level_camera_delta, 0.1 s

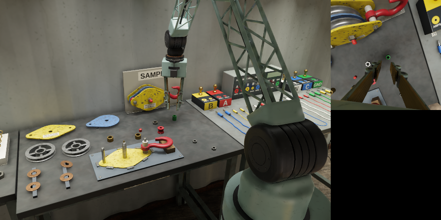R 47 592 1273, -1 100 -2, 100 1 -9, 36. Camera 694, 0 44 90, 100 -1 0

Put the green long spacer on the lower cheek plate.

R508518520502501499500
